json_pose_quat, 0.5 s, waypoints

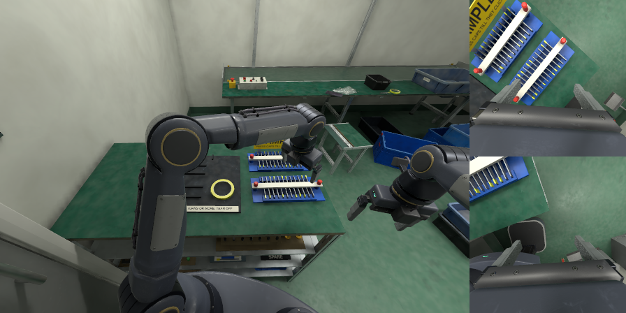R 352 -301 182, 0 0 -100, 0 -100 0, 110. L 496 -102 184, 20 -17 -97, -64 -77 0, 110. Base. Camera 52 18 635, 69 17 -70, 24 -97 0
{"right": {"position": [0.352, -0.301, 0.182], "rotation": [0.001, -1.000, -0.002, 0.000], "gripper": 0.110}, "left": {"position": [0.496, -0.102, 0.184], "rotation": [0.046, 0.932, -0.337, 0.123], "gripper": 0.110}, "base": [0.000, 0.000, 0.000]}

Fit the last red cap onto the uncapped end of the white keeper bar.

{"done": true}
